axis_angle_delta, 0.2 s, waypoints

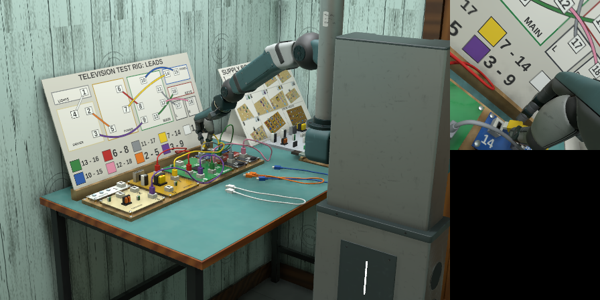R 216 775 66, 10 8 -99, 11 99 9, 2, tips 15 34 125, 16 57 126, 6 45 62. Base. Camera -1331 -525 698, 75 59 -31, 62 -79 0

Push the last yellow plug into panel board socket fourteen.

position: -0.1 0.0 -0.1; rotation: 0.00 -0.66 0.75 4.3; gripper: 0.0; thumb: 0.1 1.8 -0.6; index: 0.3 -1.8 -0.7; middle: 0.0 0.0 0.0
base: 0.0 0.0 0.0
